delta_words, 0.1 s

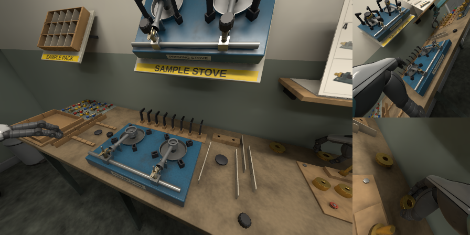R 640 408 338, 1 100 4, -14 -4 99, 41, tips 16 18 124, 21 73 125, 4 74 126. L -384 252 198, 19 96 18, -72 26 -65, 96, tips 16 36 106, 21 -130 107, 4 -130 108. Base. Head 0 33. Camera 438, 0 54 84, 100 0 0

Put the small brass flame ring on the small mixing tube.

R left 12 up 37 near 3 tipaway 10 cw 3 tipright 2 close 15t501514497i499490498m500493498 L near 1t499500501i500500500m500500500 B500500500 E499500
